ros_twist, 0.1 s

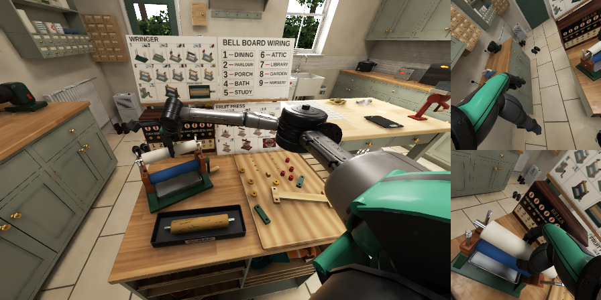R 609 -92 216, 1 1 -100, 100 1 1, 38, tips 16 20 124, 23 73 126, 7 73 125, -11 43 56, -22 42 51. L 420 338 505, 0 0 -100, -100 0 0, 96, tips 15 12 123, 21 -106 124, 4 -106 125, -13 -107 122, -28 -104 102. Base. Head -29 35. Camera 90 -43 574, 70 -40 -59, -49 -87 1

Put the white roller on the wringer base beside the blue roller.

right_twist: {linear: {x: -0.006, y: -0.004, z: -0.084}, angular: {x: 0.00, y: 0.01, z: 0.09}}
right_gripper: {position: 0.023}
right_thumb: {thumb_x: 0.000, thumb_y: 0.000, thumb_z: 0.000}
right_index: {index_x: 0.000, index_y: 0.000, index_z: 0.000}
right_middle: {middle_x: 0.000, middle_y: 0.000, middle_z: 0.000}
right_ring: {ring_x: 0.000, ring_y: 0.000, ring_z: 0.000}
right_little: {little_x: 0.000, little_y: 0.000, little_z: 0.000}
left_twist: {linear: {x: 0.000, y: 0.000, z: 0.000}, angular: {x: 0.00, y: 0.00, z: 0.00}}
left_gripper: {position: 0.096}
left_thumb: {thumb_x: 0.000, thumb_y: 0.000, thumb_z: 0.000}
left_index: {index_x: 0.000, index_y: 0.000, index_z: 0.000}
left_middle: {middle_x: 0.000, middle_y: 0.000, middle_z: 0.000}
left_ring: {ring_x: 0.000, ring_y: 0.000, ring_z: 0.000}
left_little: {little_x: 0.000, little_y: 0.000, little_z: 0.000}
cmd_vel: {linear: {x: 0.000, y: 0.000}, angular: {z: 0.00}}
head: {pan: 0.00, tilt: 0.00}
